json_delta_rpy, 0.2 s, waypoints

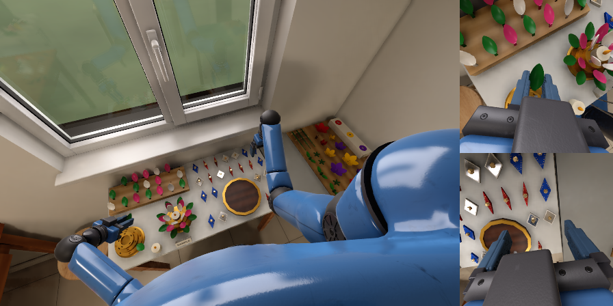R 523 -340 964, 0 0 -100, 0 -100 0, 94. L 415 331 908, 45 -37 -81, -63 -77 0, 24. Base. Camera 97 -22 1705, 52 -18 -83, -33 -94 0

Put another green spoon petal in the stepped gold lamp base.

{"right": {"position": {"x": 0.2, "y": -0.5, "z": -0.3}}, "left": {"position": {"x": -0.8, "y": 1.0, "z": -39.4}, "rotation": {"roll": 0.1, "pitch": 0.1, "yaw": -0.2}, "grip": 0.24}}
